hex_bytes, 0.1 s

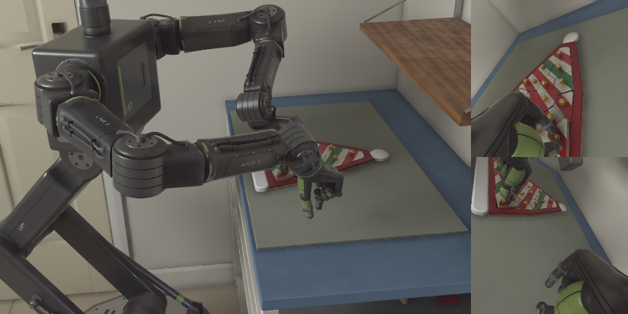R 139 680 1120, 0 100 0, 58 -1 81, 12, tips 15 28 124, 15 66 126, 7 43 74, -10 40 66, -22 39 59. L 88 708 1367, -1 100 -1, -57 -1 -82, 1, tips 17 -35 124, 17 -57 126, 6 -45 62, -10 -43 56, -22 -41 51. Base. Camera 757, -2 44 90, 100 4 0

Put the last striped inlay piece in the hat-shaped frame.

800800800800800800DF480080080080080080080080080080080080080080080080280481D800800800FFF800800800800800800800800800800800800800800800800800800
